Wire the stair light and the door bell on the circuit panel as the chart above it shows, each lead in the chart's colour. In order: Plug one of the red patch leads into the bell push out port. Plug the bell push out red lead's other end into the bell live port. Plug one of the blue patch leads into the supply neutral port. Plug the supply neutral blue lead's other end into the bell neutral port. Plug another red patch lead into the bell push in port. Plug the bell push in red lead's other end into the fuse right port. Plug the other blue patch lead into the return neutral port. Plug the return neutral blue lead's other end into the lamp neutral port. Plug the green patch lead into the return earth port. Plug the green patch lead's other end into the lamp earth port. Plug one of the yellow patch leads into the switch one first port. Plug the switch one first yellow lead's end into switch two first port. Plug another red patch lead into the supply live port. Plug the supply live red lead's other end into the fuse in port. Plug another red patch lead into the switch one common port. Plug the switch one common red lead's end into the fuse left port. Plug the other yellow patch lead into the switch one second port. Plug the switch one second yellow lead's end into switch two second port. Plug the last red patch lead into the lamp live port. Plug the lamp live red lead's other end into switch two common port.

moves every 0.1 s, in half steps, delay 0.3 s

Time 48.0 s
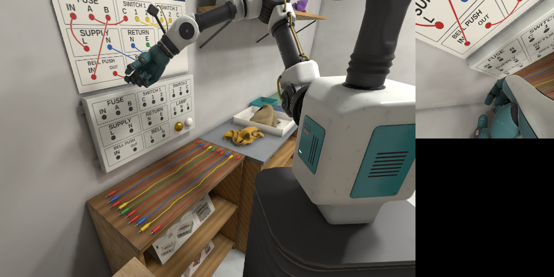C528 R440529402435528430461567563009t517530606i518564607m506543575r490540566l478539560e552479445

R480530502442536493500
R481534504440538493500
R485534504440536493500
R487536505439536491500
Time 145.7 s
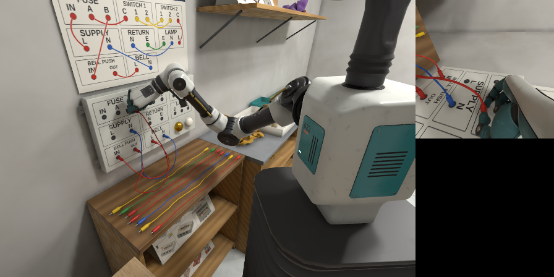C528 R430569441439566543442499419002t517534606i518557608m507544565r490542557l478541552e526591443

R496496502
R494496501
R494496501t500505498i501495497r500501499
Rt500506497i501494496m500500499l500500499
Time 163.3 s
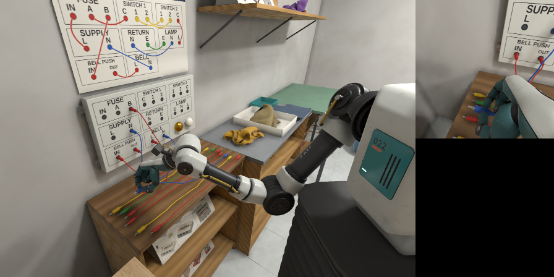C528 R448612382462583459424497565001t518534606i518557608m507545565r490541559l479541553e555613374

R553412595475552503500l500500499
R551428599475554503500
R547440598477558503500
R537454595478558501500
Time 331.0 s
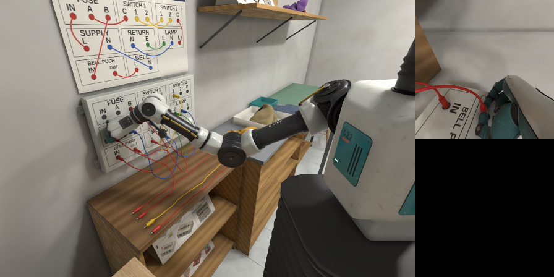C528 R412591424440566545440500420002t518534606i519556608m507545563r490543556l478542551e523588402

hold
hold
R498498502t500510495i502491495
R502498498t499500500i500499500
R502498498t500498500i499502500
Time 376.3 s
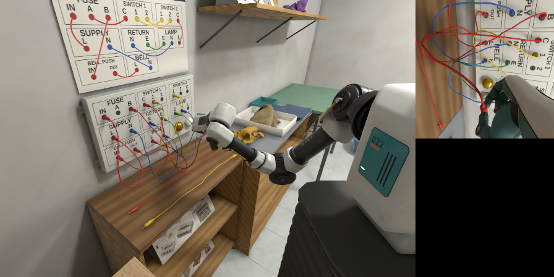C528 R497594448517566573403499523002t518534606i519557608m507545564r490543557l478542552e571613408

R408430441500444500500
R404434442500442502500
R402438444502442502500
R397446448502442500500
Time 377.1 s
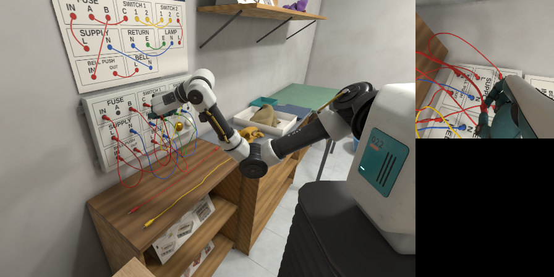C528 R455567426460565564415500447002t518534606i518557608m507545563r490543556l478542551e541597398

R411512524498472500500
R436516531
R458514529
R482510520
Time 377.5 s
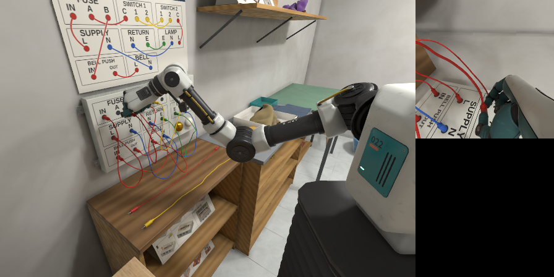C528 R431565424442565548437501422002t518534606i518557608m507545563r490543556l478542551e531582400

hold
Rt500505498i501494497
Rt500503499i501496498
Rt500502499m500500501r500499501l501500501
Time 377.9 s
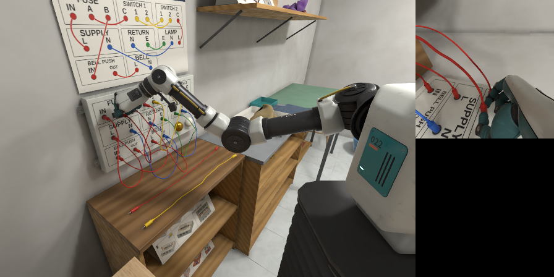C528 R423568429440566545440500420002t518534606i518557608m507545563r490543556l478542551e527574402

Rm500500502r500499502l501499502
Rm500499503
R504496498r500500502l500499502
hold
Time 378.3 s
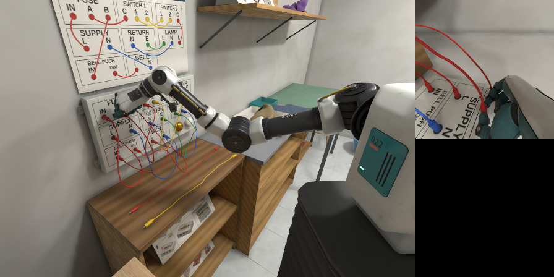C528 R423568429440566545440500420002t518534606i519557608m507545564r490542557l479541552e528574403

R504496498
hold
hold
hold
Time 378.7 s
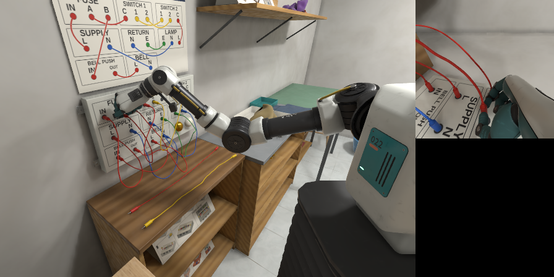C528 R423568429440566545440500420002t518534606i519557608m507544566r490542559l478540554e528574403

hold
hold
R502494498
R494494503502498502500t500503498
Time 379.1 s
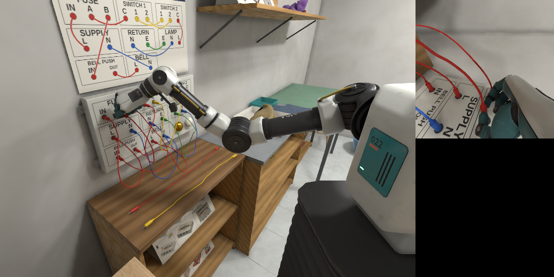C528 R423568429440566545440500420002t518534606i519557608m507544566r490542559l478540554e528574403

R487496509i501495497m500501499r500500499l501501499
R487496507502498502500r500500498
R494496503m500501498l500501498
R496494502
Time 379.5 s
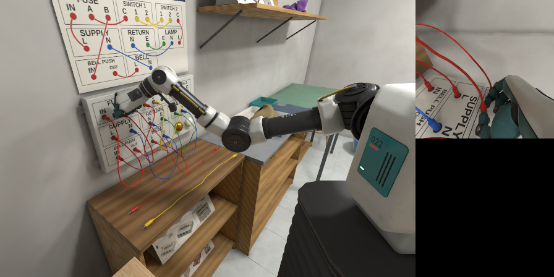C528 R422568430439565545440500420002t518534606i519557608m507544566r490542559l478540554e528574403

R496494502
R496496502
R496498502
R498498502t500504498i501494497r500501499
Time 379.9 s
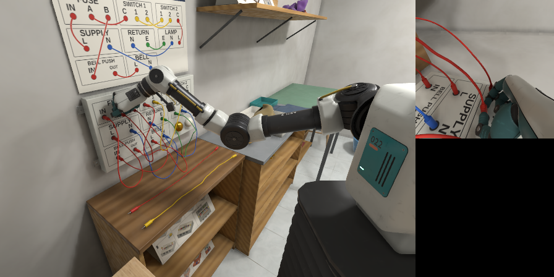C528 R420568431439565545441500419002t518534606i519557608m507545564r490542557l478541552e527571403

Rt500505498m500500499
Rt500506497i501493496l500500499
Rt500507497i501492496
Rt500508496i501491495
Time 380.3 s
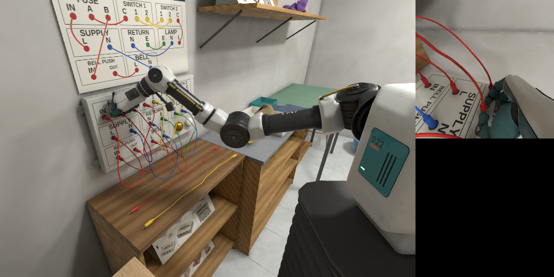C528 R419568432439565545441500419002t518534606i519557608m507545564r490543557l478541552e526570403

R500496500500498500500t501514493i503486491l501500500
R498496504500496500500t502518490i504483489
R495496505500496500500
R493496507
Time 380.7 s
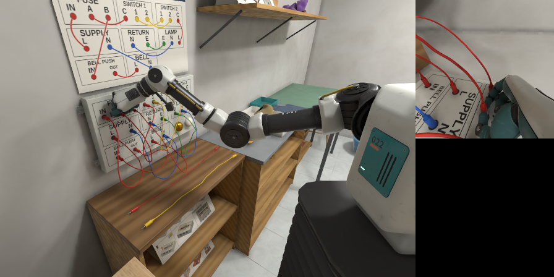C528 R419568432438565545441500419002t518534606i518557608m507545563r490543556l478541551e526570403

R493496505500498500500t501519489i504482488
R493496505
R493496507
R491498509
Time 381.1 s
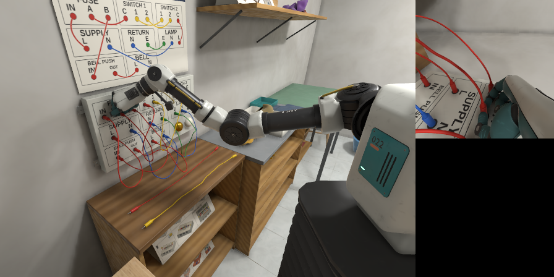C528 R418568432438565543443500418002t519534606i519556608m507545563r490543556l478541551e525568404

R491498509
R491498507
hold
hold
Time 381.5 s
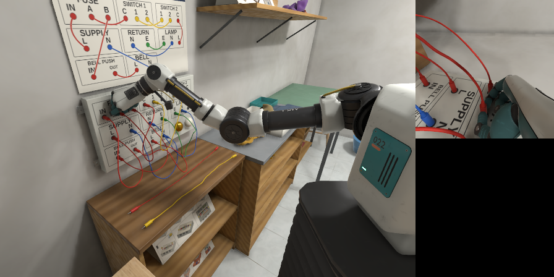C528 R418568433437565543443500418002t519534606i519556608m507545563r490543556l478541551e525566404

hold
hold
hold
hold
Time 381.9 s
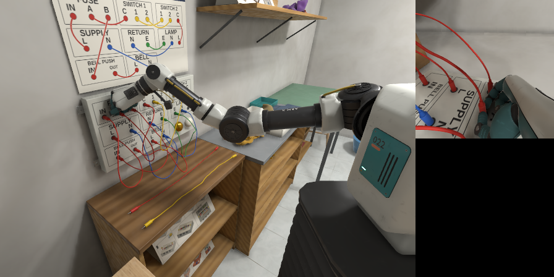C528 R417567433437565543443500418002t519534606i519556608m507545563r490543556l478541551e525566404

R500498502t499514493i502487493
R504496498t500504498i501496498
R506496497t500499500i499501500
R506498497t501496500i499503499
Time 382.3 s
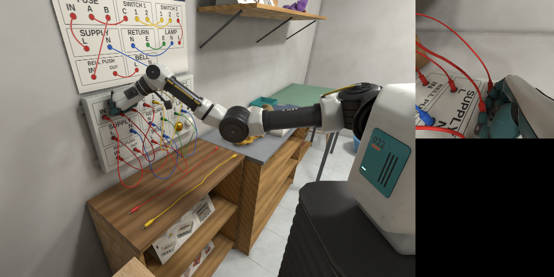C528 R417567433437565543443500418002t519534606i519556608m507545563r490543556l478541551e525566404

R515498490t501496501i499504500
R524500483
R529502479t500501500i499503500m500499502r500499502l500499501
R527502479t499502500m500499506l500499503
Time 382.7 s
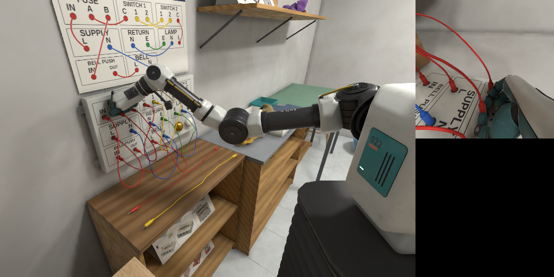C528 R418568433437565543443500418005t519532606i519558608m507545563r490543556l478541551e525567404

R518500486m500498507r500498506l500499503
R509500493t499501500m500499507r500500504l501499505
Rm500500505r500499503l500500504
Rt499500499m500501504r500500502l500500503
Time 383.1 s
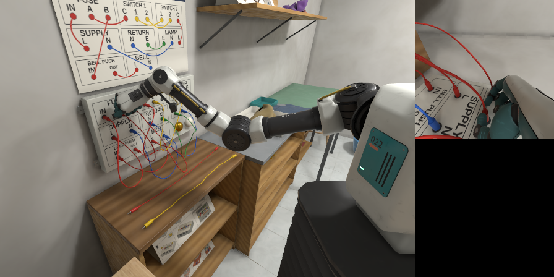C528 R423569429437565543443500418006t519532607i518561608m507544567r490542558l478540553e528574404

Rr500500502l500500502
Rt499505500i500495500r500499504l501499503
hold
hold
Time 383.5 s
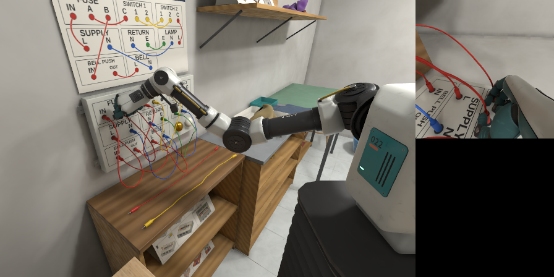C528 R423569429437565543443500418006t518532606i518562608m507544574r490541563l478540558e529575404

Ri501495500
Ri500495500
Rt500496500i501495500
Rt500500499i500498499l500500499
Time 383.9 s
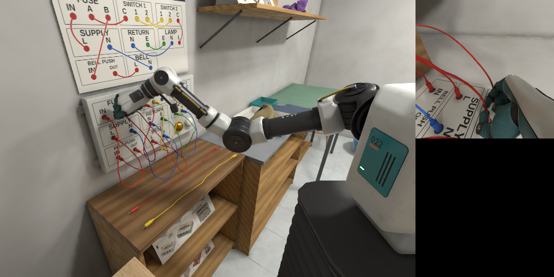C528 R423569429437565543443500418000t517537607i518557608m507544574r490540566l479539560e529575404

Rt501505497i501496497m500500498r500501498l500500498
Rt501509496i501494496m500500497r500500497l500500497
Ri501493496m500500497l501500497
R500494498i501494497m500500497r500500497
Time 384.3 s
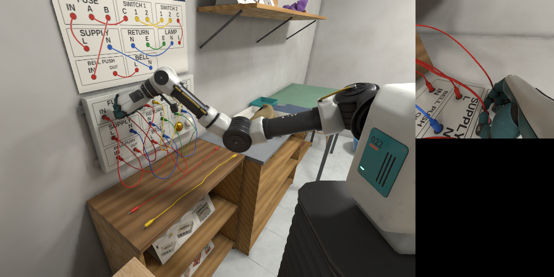C528 R423569429437565543443500418000t517535606i519553608m507544574r490540566l479539560e529575404

R496496502t501504498i501496498m500500497r500500497l501501497
R493496505t500504498m500500497
R491498507t500504498i501496498m500500497r500500497l500500498
R489500509t500505498i501495498m500500497r500500497l500500498
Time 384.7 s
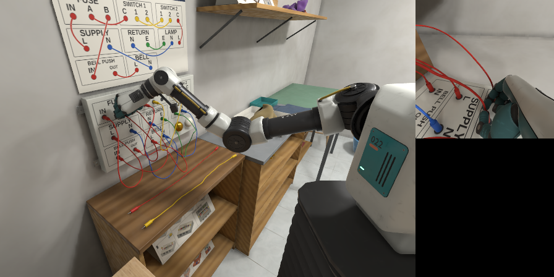C528 R423569429438565543443500418000t518537606i519553608m507544570r490540563l479539556e528575404

R489500511t500505498i501494497m500500497l500500498
R489500511t499506498m500500497r499501498
Ri500493497r499501498l500501499
Rt499506499m500501498l500501499
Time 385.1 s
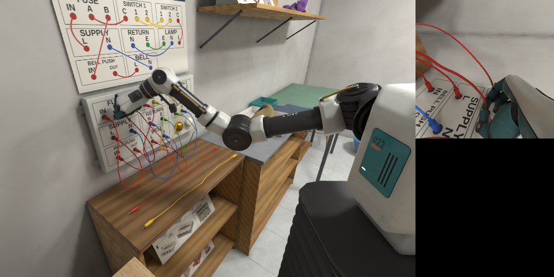C528 R422569429437565543443500418000t519538604i520553607m507544566r491540559l479540553e528573404

Rr500501499
Rl500501499
hold
Rr500501499
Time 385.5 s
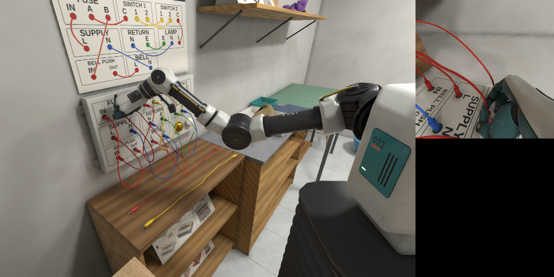C528 R421570430437565543443500418000t519538604i519553606m507545563r490541557l479541552e527572404

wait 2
R502496502t499503500i500498499m500500502r500500502l500499501
R508494497t499497502i499506501m499499507r500499503l501499503
R513488491t499493502i499511501m499499506r500498508l501498507
R520476486t499492502i498511501m500499508r500499505l500499505
R540452485500506500500
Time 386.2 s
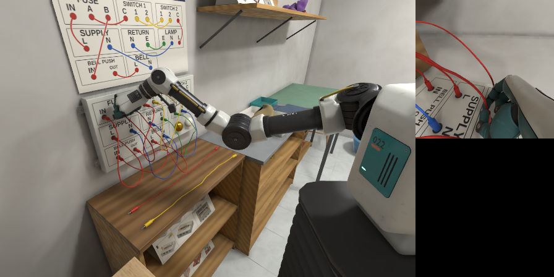C528 R421569430437565543443500418000t519538604i519553607m507545563r490542556l478541551e527572404

R561438491500514500500i500502500m500499504r500500502l500500502
R593456511498530500500t500499500m500500502
R615492532494542499500r500500502
R625524547494550499500r500500502l500500501
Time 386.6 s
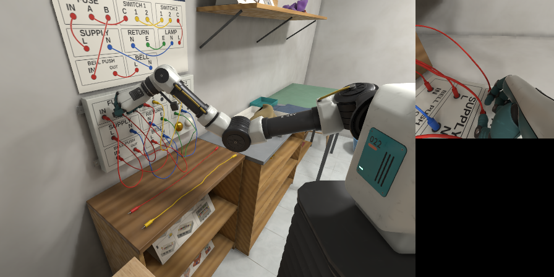C528 R426564429438565545441500419010t517530607i517565608m507543573r490541563l478540557e529576404

R623540553494552499500
R618552554494552499500
R612558554496552500500
R610566555496552498500
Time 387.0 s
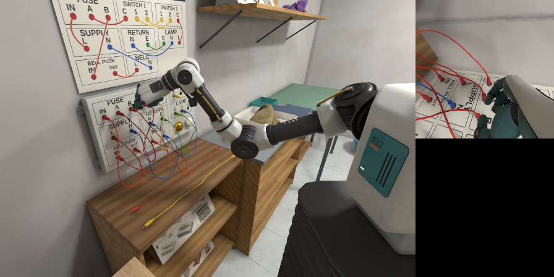C528 R446562434450566557423497436010t517529607i518565608m507543574r490540565l478539559e538587410

R608568555496550498500
R606572555496550498500
R604574555498550500500
R602578554498550498500
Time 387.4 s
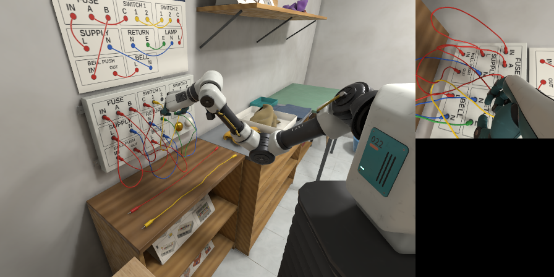C528 R470574446473568568406495467010t517529607i518565608m507543574r490540566l478539559e558598420

R600578554498550498500
R596580554498550498500
R594584553498550500500
R593586551498548500500
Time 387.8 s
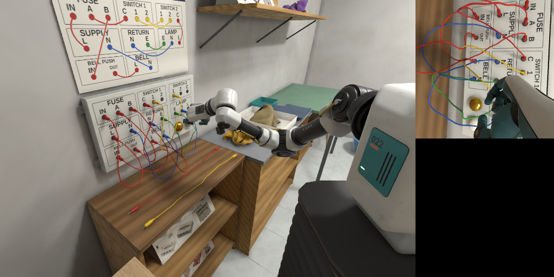C528 R492590458497570571400496501010t517529607i518565608m507543574r490540566l478539559e582599434

R593590551498546500500
R587594551498544500500
R581596548498540500500
R568598540500530500500
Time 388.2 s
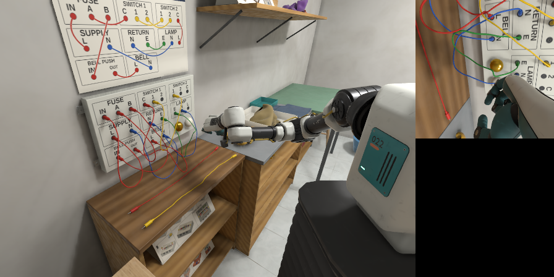C528 R512608469522571567406496535010t517529607i518565608m507543574r490540566l478539559e601589445

R551594532500520500500
R530582520
R513562510
R502534502
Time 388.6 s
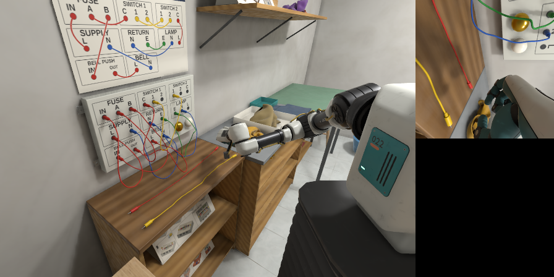C528 R529628478539572558419496558010t517529607i518565608m507543574r490540566l478539559e610587445

R498512498
hold
hold
hold
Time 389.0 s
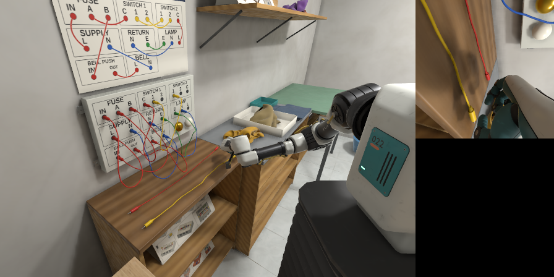C528 R534642481541572556421497562010t517529607i518565608m507543574r490540566l478539559e613596438

hold
hold
R498496498
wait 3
R506502503504510496500
R513508508509522493500
R517514510511528489500
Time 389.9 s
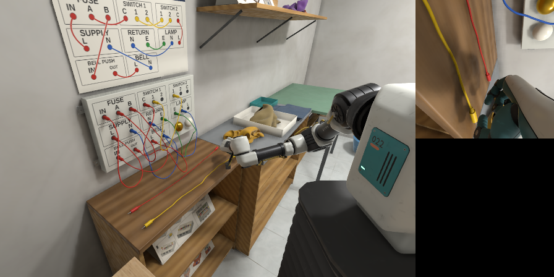C528 R533642481541572556421497562010t517529607i518565608m507543574r490540566l478539559e613597437

R515518510511524489500
R513522508507516493500
R511524505
R508514503
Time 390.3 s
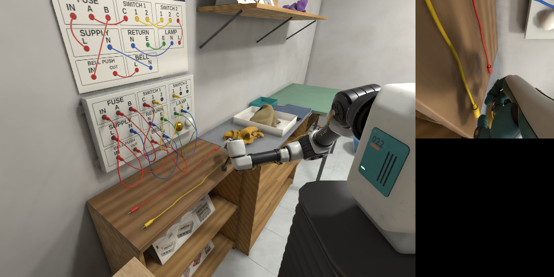C528 R536644483552566553431497572010t517529607i518565608m507543574r490540566l478539559e609603432

R504504500
hold
hold
hold
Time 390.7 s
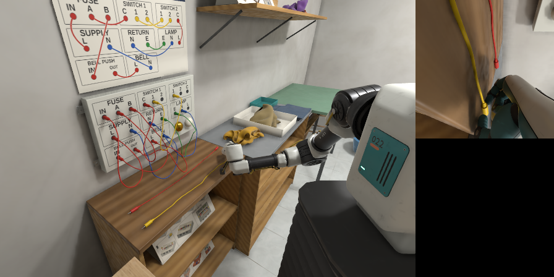C528 R538648484556564552434497575010t517530606i518565608m507543574r490540566l478539559e606607428

Rt500505500i500495500
hold
Ri500495500
Rt501502500i501495500
Ri501495500
Rt501497500i500499500
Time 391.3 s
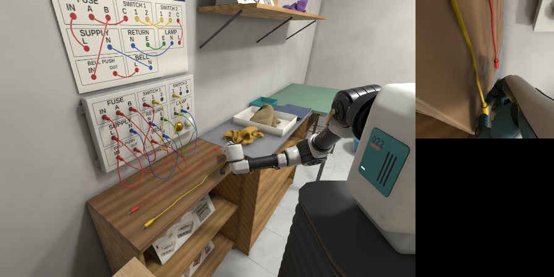C528 R538648484556564552434497575004t517534606i518561608m507543574r490540566l478539559e606607428

Rt500500499i500498498m500500499r500500499l501500499
Rt501503498i501496497m500500497r500500497l501500497
R500494498t501505498
R498478498i501495498m500500497r500500497
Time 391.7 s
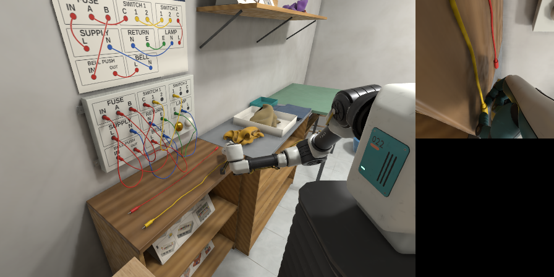C528 R538648484556564552434497575002t517533606i518558609m507543574r490540566l478539559e606607428

R498456498t500503499i500497499m500500497r500500497l500500498
R498428498t500502499m500500497l500500498
R498406498i500498499m500500497r500500497l500501498
R491384491m500500497r500501498
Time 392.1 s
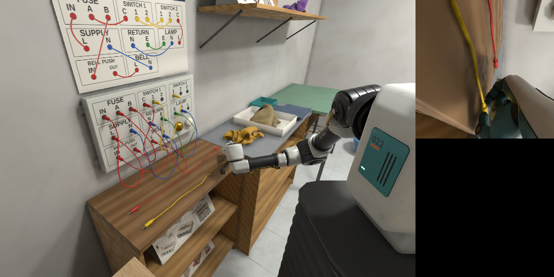C528 R538646484556564552434497575002t518534606i519557607m507543571r490540563l479539556e606605430

R480370484500498500500t500503499i501497499l500501499
R462366477500492500500i501496498m500501498r500501498l500501498
R445368473500482500500t500504499i501495498m500501498
R429376471498474500500t500505498i501495497m500501498r499501498l500501498
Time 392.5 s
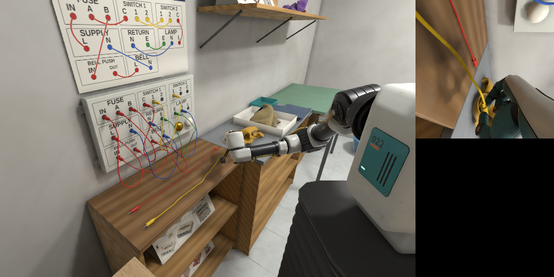C528 R538630484556564552434496575002t518534606i518558608m507544567r490540560l479540554e607596439

R421384470498466500500t500503499i500497499m500501498
R413392470498456502500t500502499i500498499m499500500
R407398469498450502500i500497499m500500501l501499501
R405402471498446504500t500503498i501496498
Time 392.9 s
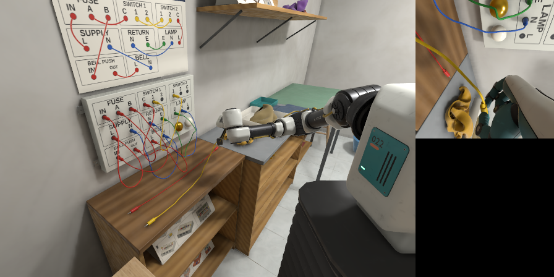C528 R527604479549565558426496567002t518534606i519557608m507545565r490541558l478541552e600584448

R403408470497442506500t500504498m500500499r500501500
R407414471497440506500i501495497r500501499l500501499
R411422471497438506500t501505498
R414430476495438505500i501494497m500500499
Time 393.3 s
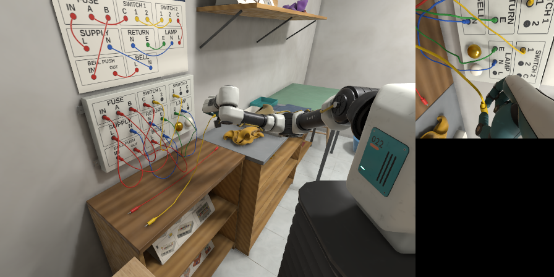C528 R508584474527567569408497539002t517534606i518557608m506545565r490542557l479541552e587585446

R420438478495438507500t500506498i501493497
R426450481495440509500
R433460484495438509500
R439474489495438511500
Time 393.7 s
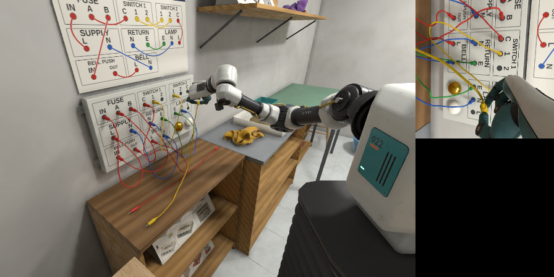C528 R487566469490569572400494493002t518534606i519557608m506545563r490543557l478542551e580576450

R448484494494440513500
R458500499492442515500
R463512506494444515500
R462528518494454517500
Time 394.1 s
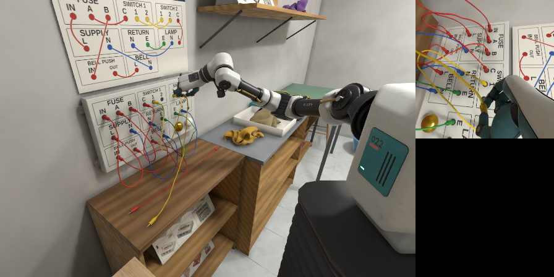C528 R472560466458569559413487452002t517534606i518557609m506545563r490543557l478542551e584564455

R456540529494466515500
R454538531497480510500
R455522523t501505498i501495497r500501499
R471508511t501504498i501496497
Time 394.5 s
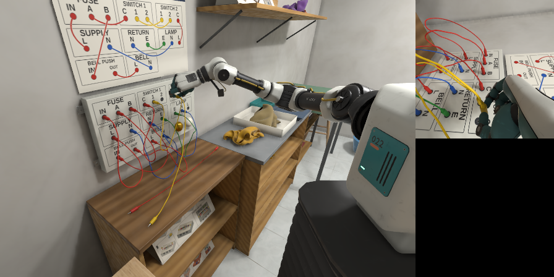C528 R465562467435566539434478428002t517534606i518557609m506545563r490543557l478542551e585561456

R490500501i501496498m500500502r500500501l500499501
Rt500503499i501497498r500499502
Rm500500503l501499502
R504496498500500500500r500499502
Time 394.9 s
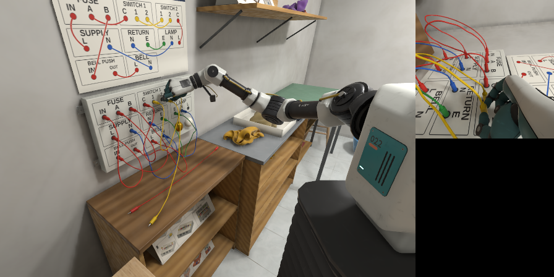C528 R456568472429563532442474423002t517534606i518557608m506545563r490543556l478542551e572571449

hold
hold
hold
hold
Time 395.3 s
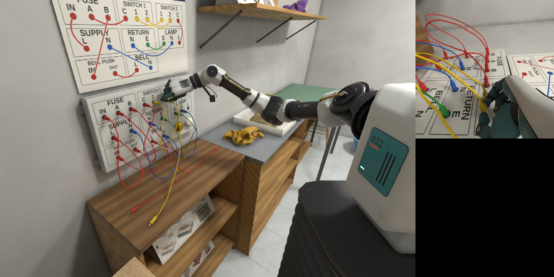C528 R456568472430563532442474423002t517534606i519557608m506545566r490542558l479541553e571571449

R504496496
hold
R504494496
hold
hold
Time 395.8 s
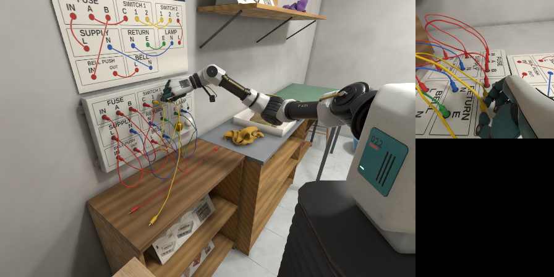C528 R456568472430563532442474423002t517534606i519557608m506545566r490542559l479541553e572571449

hold
R493496505498500496500t500504498i500496498m500499501
R485498510495502493500t501504498m500499500r500500499
R483498508495500493500t501505498i501495498m500500499l500500499
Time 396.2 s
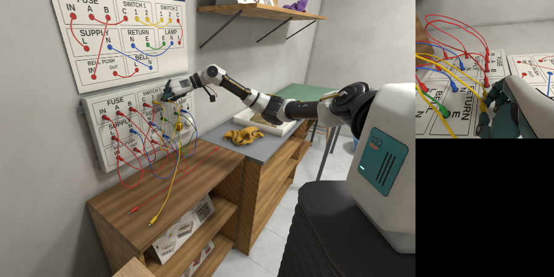C528 R456568472430563532442474423002t517534606i519557608m506545566r490542559l479541553e572571450

R490496503m500501498r500501498
R496494502m500501498
R500494502
R498496502
